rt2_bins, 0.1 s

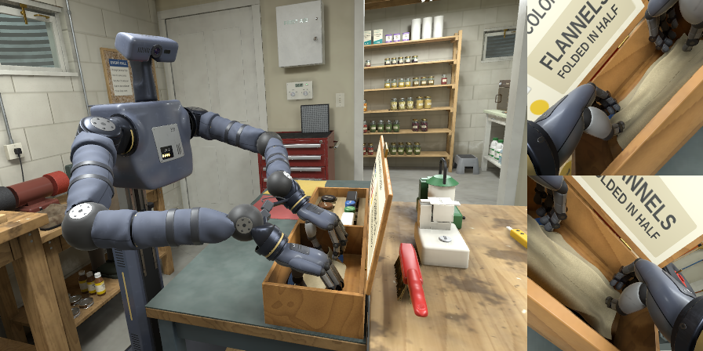R 694 -276 16, 21 2 -98, 93 29 21, 22, tips 15 28 125, 21 65 125, 4 66 125, -13 66 122, -28 68 109. L 666 -90 15, 21 2 -98, -96 20 -20, 22, tips 15 -28 124, 21 -65 125, 4 -65 125, -13 -66 122, -28 -68 109. Base. Camera 854 -855 432, -41 88 -25, 91 41 -7

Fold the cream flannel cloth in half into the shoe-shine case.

0 128 128 128 128 128 128 199 128 130 128 128 127 128 128 126 128 128 126 128 128 126 128 128 128 128 128 128 128 199 128 126 128 128 130 128 128 130 128 128 129 128 128 129 127 128 128 128
